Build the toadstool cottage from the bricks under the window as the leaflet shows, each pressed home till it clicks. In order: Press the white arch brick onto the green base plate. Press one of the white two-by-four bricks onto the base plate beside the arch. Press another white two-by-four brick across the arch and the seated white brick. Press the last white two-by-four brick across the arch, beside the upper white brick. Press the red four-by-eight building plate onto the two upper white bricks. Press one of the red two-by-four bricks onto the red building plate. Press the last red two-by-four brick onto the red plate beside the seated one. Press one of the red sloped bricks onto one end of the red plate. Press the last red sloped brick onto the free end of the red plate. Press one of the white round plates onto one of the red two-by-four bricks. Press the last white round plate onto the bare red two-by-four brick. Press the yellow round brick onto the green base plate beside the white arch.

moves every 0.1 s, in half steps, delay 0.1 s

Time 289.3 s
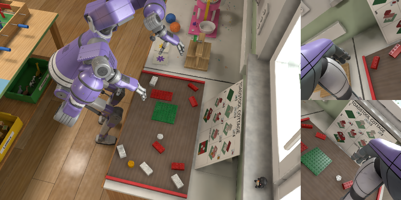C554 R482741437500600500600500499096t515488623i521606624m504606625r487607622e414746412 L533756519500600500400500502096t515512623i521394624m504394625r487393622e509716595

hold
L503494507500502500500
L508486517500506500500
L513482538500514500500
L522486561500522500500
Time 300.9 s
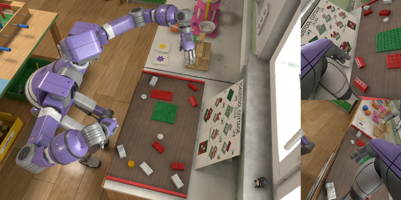C554 R459756392500600499530501596096t515488623i524605624m506606625r490541573e392742358 L552764520500600500471500596096t515512623i521394624m504394625r487393622e487740575

Rr500500495
R502506501501498498500t500505501i500492501m500495500
R505518503501490498500t500510501i500487501m500489500
R508534506500482500500t500508501i500494500m500488500
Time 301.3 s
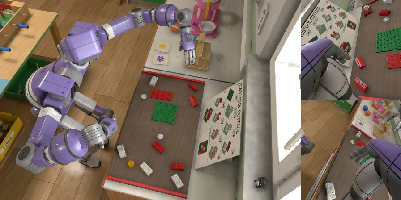C554 R459757392501600500528500596095t515491624i524600625m506603625r490541566e392742358 L552764520500600500471500596096t515512623i521394624m504394625r487393622e487740575

R513554509500476500500t500506500i500496500m500495500
R515570510500470500500t500501500i500499500
R517580511500468500500t500509501i499494501m500497500r500500499
R518586512500466500500t500502500i500499500m500498500r500499500
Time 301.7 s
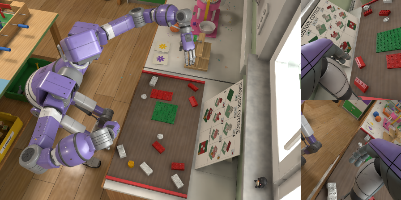C554 R462769394500600500509500600081t515498624i524593625m506595625r490541566e396745358 L552764520500600500471500596096t515512623i521394624m504394625r487393622e487740575

R517590514500466500500t500507501i500497500m500497500
R515588513500466500500t500514500i500493500m500493500r500500497
R515586513500468500500t500498500i500501500m500499500r500501500
R515576510500472500500m500502500r500500501
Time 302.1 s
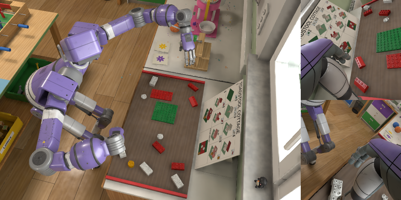C554 R465788397500600501484499599063t515510625i524587626m506589625r490540564e404752358 L552764520500600500471500596096t515512623i521394624m504394625r487393622e487740575

R512564508500476500500e533522505
R508548506500482500500t500497499
R505536503498490499500
R502524504498494499500
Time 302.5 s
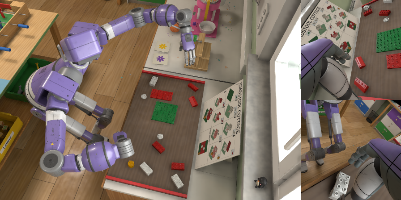C554 R468801399500600501468499595076t515501625i524592626m506592625r490540566e409756359 L552764520500600500471500596096t515512623i521394624m504394625r487393622e487740575

R502510501
R500502500500500500500
hold
hold
R503512502500498500500
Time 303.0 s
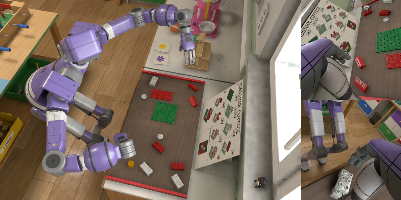C554 R468803399500600500467500594076t515501624i524592626m506592625r490540566e410757359 L552764520500600500471500596096t515512623i521394624m504394625r487393622e487740575

R507526504
R505532503
R502530501t500504500i500499500m500497500
R498522499t500506500i500496500m500495500
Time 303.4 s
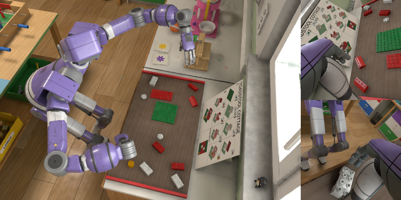C554 R469809400500600500466500594076t515501624i524592626m506592625r490540566e411759360 L552764520500600500471500596096t515512623i521394624m504394625r487393622e487740575

R500514500t500506500m500495500
Rt500506500i500496500m500495500
Rt500505500i500496500m500495500
Rt500505500i500496500m500495500
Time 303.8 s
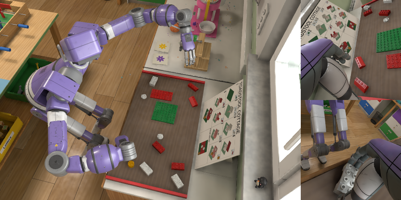C554 R469811400500600500466500594063t515509624i524587626m506586625r490540566e411760360 L552764520500600500471500596096t515512623i521394624m504394625r487393622e487740575

Rt500499500i500496500m501500500
Rt500501500i500501500m501500500
R502498501t500516499i500495500m500493499r500500499
R508488510500502500500t502532495i499487499m499485497r500500497
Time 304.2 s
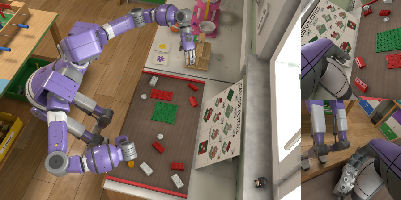C554 R469811400500600500466500594062t515509624i524585626m507585626r490540566e411760360 L552764520500600500471500596096t515512623i521394624m504394625r487393622e487740575

R517478521500504500500t503541490i498480498m499479495
R535474541500510500500i498480497r500500497
R552476559500516500500t503540489i499478497m500477494r500500497
R563480574500520500500i499478497e563512518
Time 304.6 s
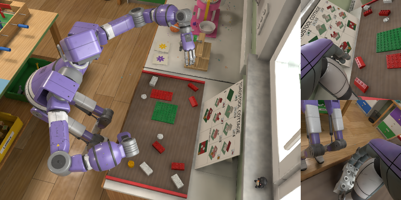C554 R474807406500600500471500596057t515512624i523584626m506584625r490540562e418761361 L552764520500600500471500596096t515512623i521394624m504394625r487393622e487740575

R569482583500524500500r500501497
R573486585500524500500
R574490586500524500500i498479497r500501497
R574492586501524498500
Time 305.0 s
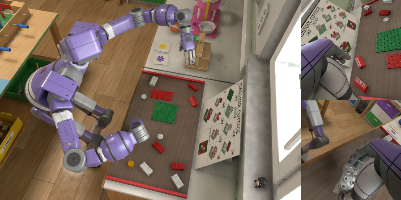C554 R489803424499600500487500599057t515512625i524584626m507584625r490541559e434765368 L552764520500600500471500596096t515512623i521394624m504394625r487393622e487740575

R573494585501524498500e570506543
R573498585501524498500r500501499e570502547
R573500585499524497500e568504553
R570504581499522497500e564504555
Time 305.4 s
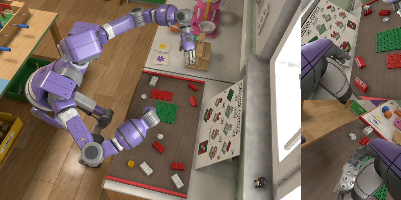C554 R505802442499600500505500600057t515512625i524584626m507584625r490542557e450766379 L552764520500600500471500596096t515512623i521394624m504394625r487393622e487740575

R565508575501520498500r500501499e557502555
R556512567501518498500
R546514553499516497500
R531518536499510497500
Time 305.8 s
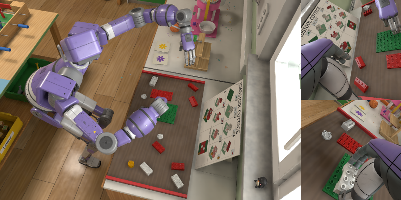C554 R518804458500600500519500598057t515512625i524584626m507584625r490543556e460767390 L552764520500600500471500596096t515512623i521394624m504394625r487393622e487740575

R520520521501506498500
R509514508
hold
hold
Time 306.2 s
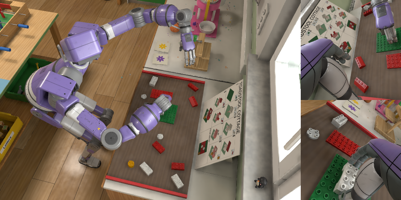C554 R522807462500600501523499597057t515512625i524584626m507584625r490543556e462768393 L552764520500600500471500596096t515512623i521394624m504394625r487393622e487740575

R501504498500502500500
R504506498497504501500
R502506497
R501506498
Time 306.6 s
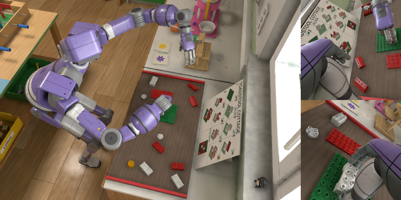C554 R522808462500600500525500597057t515512625i524584626m507584625r490543556e462768393 L552764520500600500471500596096t515512623i521394624m504394625r487393622e487740575

R501506498
R500504500
R500502500
R500502500
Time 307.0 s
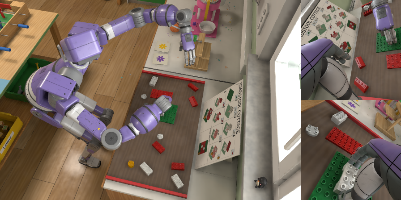C554 R522809462500600499525500597057t515512625i524584626m507584625r490543556e462768393 L552764520500600500471500596096t515512623i521394624m504394625r487393622e487740575

hold
R498502499
hold
R501504498
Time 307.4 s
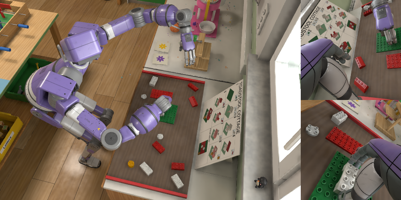C554 R522809462500600500525500597057t515512625i524584626m507584625r490543556e462769393 L552764520500600500471500596096t515512623i521394624m504394625r487393622e487740575

R501510498
R500516500
R500520500
R500524500
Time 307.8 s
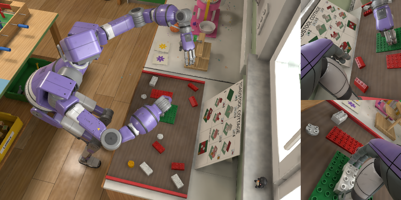C554 R522810462500600500525500597057t515512624i524584625m507584625r490543556e461769393 L552764520500600500471500596096t515512623i521394624m504394625r487393622e487740575

R500526500496500502500t504541488m499479495
R498530499493500503500
R499530497502500501500
R498528496509500501500
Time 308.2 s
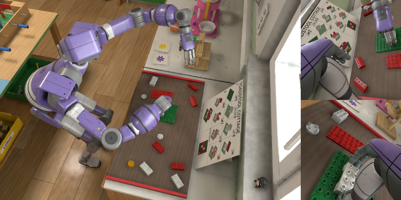C554 R522810462501600500525500597057t515511624i524583625m507583624r490543556e461770393 L552764520500600500471500596096t515512623i521394624m504394625r487393622e487740575

R498518496504500501500
R499510497496500502500
R501504498
R499500497
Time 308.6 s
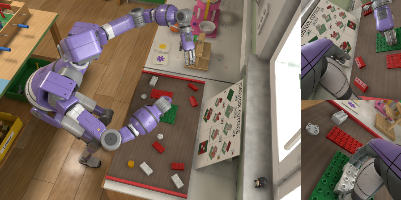C554 R522810462500600500525500597057t515511624i524583625m507583624r490543556e461770393 L552764520500600500471500596096t515512623i521394624m504394625r487393622e487740575

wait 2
R500500500
hold
Rt502532493i499485498m499485497
Rt500511499i500495500m500495499
R500500500t500499500i500501500m500501500
Rt500499500i500501500m500501500
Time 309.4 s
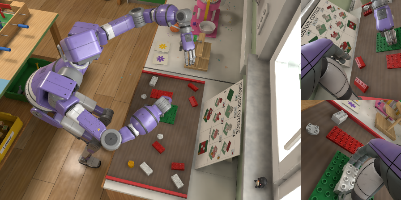C554 R522810462500600500525500597059t515510624i524584625m507584624r490543556e461770393 L552764520500600500471500596096t515512623i521394624m504394625r487393622e487740575

R500498500t500499500i500502500m500501500
Rt500499500i500502500m500502500
R500496500t500495500i500505500m500505500r500499502
R500490500t500491500i500508500m500509501r500499505
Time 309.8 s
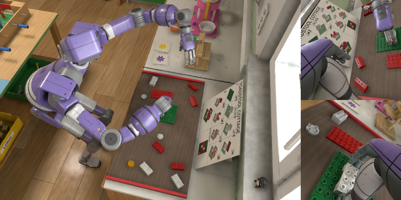C554 R522810461500600500525500597064t515507624i524586625m507586624r490543556e461769393 L552764520500600500471500596096t515512623i521394624m504394625r487393622e487740575

R499482504t500494500i500505500m500506501r500497506
R496476517t500498500i500501500m499502500r500498506
R492472533500502500500i499500500r500499505e513482509
R487474559500504500500e520482521
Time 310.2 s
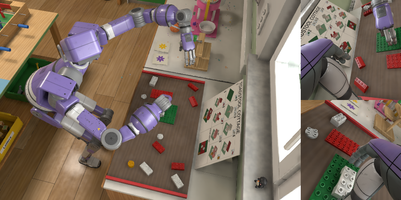C554 R522806464500600500525500597077t515501624i524592625m506593625r490540563e463767394 L552764520500600500471500596096t515512623i521394624m504394625r487393622e487740575

R483478583500506500500r500500502
R478482596500506500500
R475486601500506500500
R474490606500506500500
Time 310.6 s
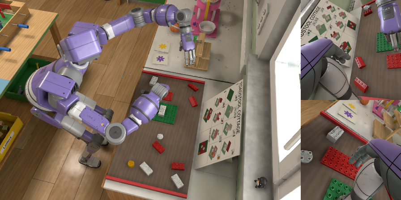C554 R518801482500600500529500596076t515501624i523592625m506593625r490540566e469765403 L552764520500600500471500596096t515512623i521394624m504394625r487393622e487740575

R476494607501506498500
R477496602501506498500e526494566
R476502592500506500500e521492562
R481506579
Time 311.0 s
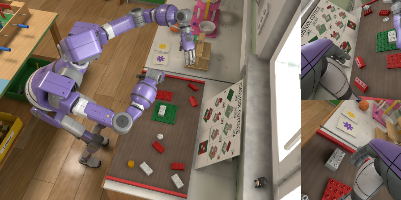C554 R512800504500600500534500594076t515501624i523593625m506593625r490540566e474764417 L552764520500600500471500596096t515512623i521394624m504394625r487393622e487740575

R485510565503504499500
R490516544
R494518527
R498510511
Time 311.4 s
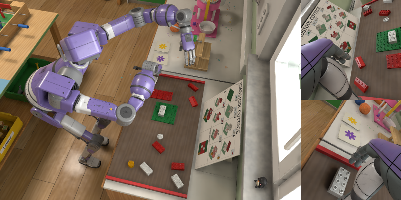C554 R509803516500600500536500593076t515501624i523593625m506593625r490540566e475766425 L552764520500600500471500596096t515512623i521394624m504394625r487393622e487740575

hold
R500500500
hold
R500502500
R503514499498502499500
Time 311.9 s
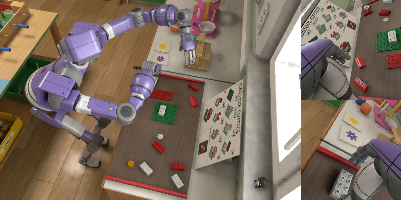C554 R509803517500600501536499593076t515501624i523593625m506593625r490540566e475766425 L552764520500600500471500596096t515512623i521394624m504394625r487393622e487740575

R504526498497502501500
R504532498
R501530498t500504500i501497500m500497500
R500522500t500507500i501495500m500495500
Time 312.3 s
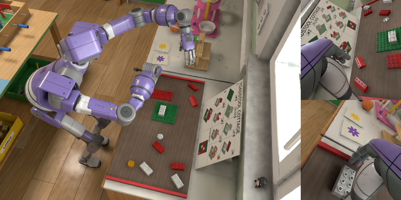C554 R510809517500600500537501593075t515502624i523592625m506592625r490540566e474769426 L552764520500600500471500596096t515512623i521394624m504394625r487393622e487740575

R500514500i500495500m500495500
Rt500506500i500495500m500495500
Rt500505500i500495500m500495500
Rt500505500i500495500m500495500
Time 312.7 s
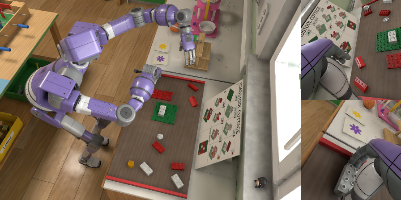C554 R510811517500600499537501593062t515509624i524585625m506586625r490540566e474770426 L552764520500600500471500596096t515512623i521394624m504394625r487393622e487740575

Rt500502500i500499500m501500500
Rt501517499i499493500m500494499r500500499
R501498498t502532495i499486499m500486498r500500497
R504488491t503541490i498479498m499480496
R510476478500498500500r500500497
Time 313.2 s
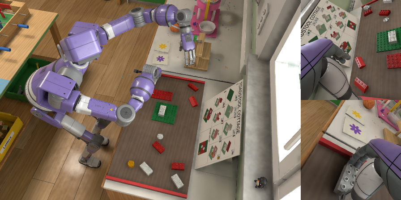C554 R510811517500600499537501593058t515512624i524585625m506585625r490540564e474769425 L552764520500600500471500596096t515512623i521394624m504394625r487393622e487740575

R520470456t503541489i498477497m499479495r500500497
R528468434500496500500m500479495
R533470419500494500500r500501497e495478443
R538472408500494500500
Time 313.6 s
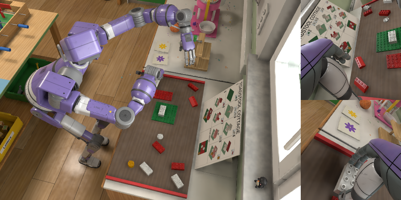C554 R515804506500600500534500594057t515512625i523584626m506584625r490540560e473766416 L552764520500600500471500596096t515512623i521394624m504394625r487393622e487740575

R541476404500494500500r500501497
R539482403500494500500
R540486402502494501500
R539492399500494500500r500501499
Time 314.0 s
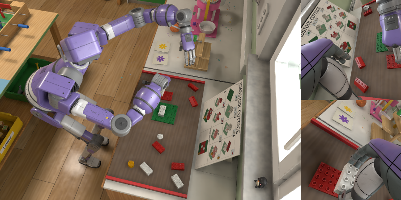C554 R523800485501600500530500595057t515512625i523584626m506584625r490541557e470764405 L552764520500600500471500596096t515512623i521394624m504394625r487393622e487740575

R535502405500494500500
R532510410499494502500
R522520428499496502500e487500479
R513530446500498500500e488504482
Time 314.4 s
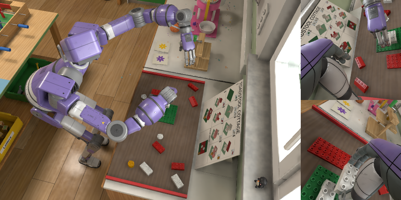C554 R531800465500600501526499597057t515512625i523584626m506584625r490542556e467764399 L552764520500600500471500596096t515512623i521394624m504394625r487393622e487740575

R502534468
R497530486
R498516496
hold
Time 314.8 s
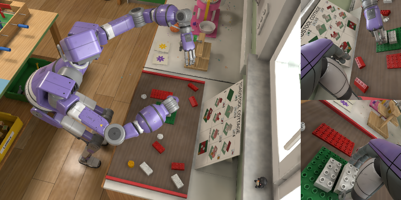C554 R531807459500600501525499597057t515512625i523584626m506584625r490542556e465766397 L552764520500600500471500596096t515512623i521394624m504394625r487393622e487740575

R499500502
hold
hold
R497502501497498501500
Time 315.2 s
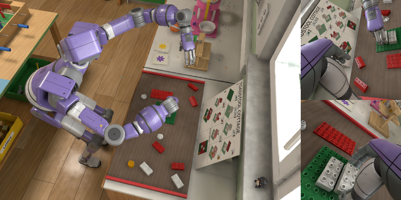C554 R531807459500600501525499597057t515512625i523584626m506584625r490542556e465766397 L552764520500600500471500596096t515512623i521394624m504394625r487393622e487740575

R494506501496496502500
R493506503
R496506502
R498506499
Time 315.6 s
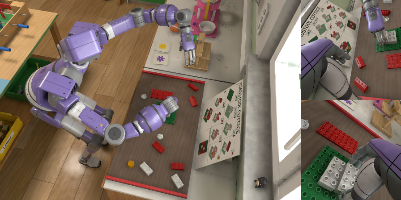C554 R530808459499600499524501597057t515512625i523584626m506584625r490542556e465766398 L552764520500600500471500596096t515512623i521394624m504394625r487393622e487740575

R500504500
R502502501
hold
R499502502
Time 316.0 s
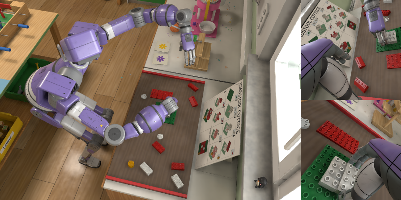C554 R530809459499600499524501597057t515512625i524584626m506584625r490542556e465767398 L552764520500600500471500596096t515512623i521394624m504394625r487393622e487740575

R497502501
R498502499
R501504498
R501510498
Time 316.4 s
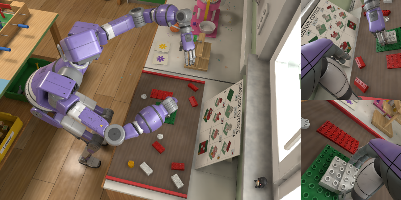C554 R530809459499600499524501597057t515512625i523584626m506584625r490542556e465767398 L552764520500600500471500596096t515512623i521394624m504394625r487393622e487740575

R500518500
R500522500
R500526500
R500532500496500502500
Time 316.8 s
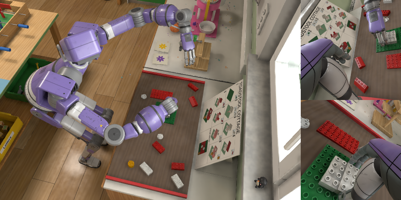C554 R530809459500600499524501597057t515511625i523583625m506584625r490542556e465767398 L552764520500600500471500596096t515512623i521394624m504394625r487393622e487740575

R500536500493500503500
R499530497501500503500
R498528496507500500500
R499520497
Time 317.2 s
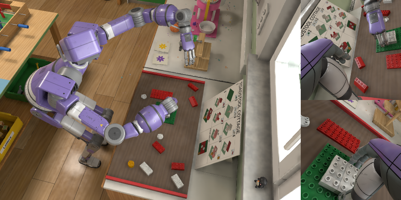C554 R530810460500600500524500597057t515510624i523582625m506583624r490542556e465768398 L552764520500600500471500596096t515512623i521394624m504394625r487393622e487740575

R499510497496500502500
R501506498
R500502500
hold
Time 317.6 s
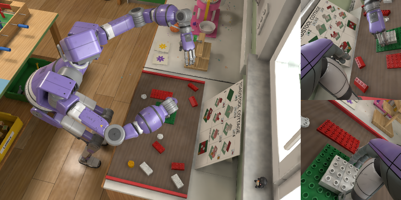C554 R530810460499600499524501597057t515510625i523582625m506583624r490542556e465768398 L552764520500600500471500596096t515512623i521394624m504394625r487393622e487740575

R499502497
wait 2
R500500500t502533493i499484498m500486497r500501499
Rt501511500i500495500m500495500r500501500
Rt500499500i500501500m500501500r500499500
Rt500499500i500501500m500501500r500499501
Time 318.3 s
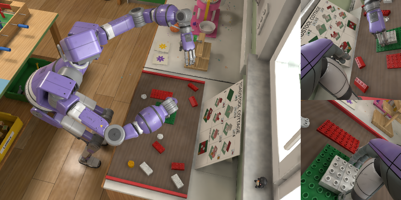C554 R530810460499600500524501597060t515509625i524584625m506584625r490543556e465768398 L552764520500600500471500596096t515512623i521394624m504394625r487393622e487740575

R500498500t500499500i500502500m500502500
R500496500t500498500i500502500m500502500
R500490500t500494499i500505500m500505500r500500501
R499482497500502500500t500492499i500508500m500508500r500499505
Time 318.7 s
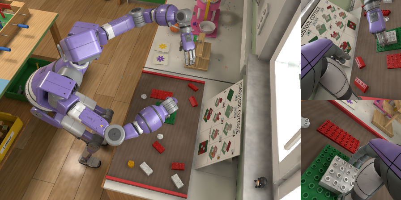C554 R530809459499600499524501597067t515506624i524587625m506587625r490542557e465767398 L552764520500600500471500596096t515512623i521394624m504394625r487393622e487740575

R496472488500510500500t500495500i500505500m500506501r500499505
R492466476500518500500m500502501r500499506
R487466462500528500500r500499504e475480452
R484474453500536500500r500499503
